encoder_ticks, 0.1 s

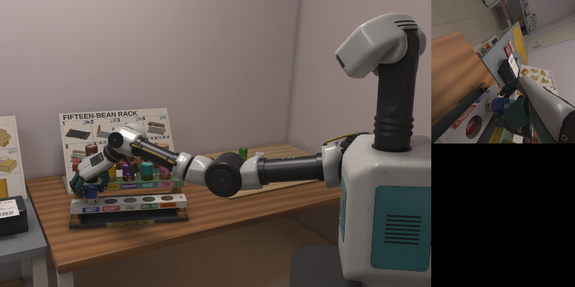R joints 74 6 37 11 -63 -55, 778 -296 108, 29 -37 -88, 77 64 -1, 45, tips 15 17 124, 23 76 125, 6 77 125, -10 40 63, -22 39 56. Torso joints 290. Base. Camera 202 767 612, 18 -94 -28, -98 -20 4
2893,2111,2470,2178,1330,1423,45,15,17,124,23,76,125,6,77,125,-10,40,63,-22,39,56,290,0,0,2048

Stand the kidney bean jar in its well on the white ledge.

2919,2111,2479,2173,1296,1429,45,15,17,124,23,76,125,6,76,125,-10,41,65,-21,39,59,290,0,0,2048
